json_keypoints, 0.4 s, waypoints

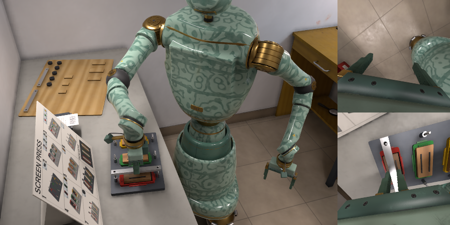R 592 -31 871, 1 -1 -100, -80 -60 0, 17. L 83 406 527, 1 0 -100, 0 -100 0, 110. Base. Camera 1240 459 1744, -69 -38 -61, -48 87 0
{"right": {"points": [591.4, -30.0, 990.7, 607.2, -19.6, 870.7, 577.5, -41.9, 870.6]}, "left": {"points": [82.4, 406.3, 647.4, 83.2, 341.5, 527.2, 83.4, 471.5, 527.5]}, "base": [0.0, 0.0, 0.000]}

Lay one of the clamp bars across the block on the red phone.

{"right": {"points": [591.0, -29.5, 979.1, 604.4, -20.8, 859.1, 579.6, -39.6, 859.0]}, "left": {"points": [82.2, 406.2, 647.4, 83.1, 341.4, 527.3, 83.3, 471.4, 527.5]}, "base": [0.1, 0.0, 0.000]}
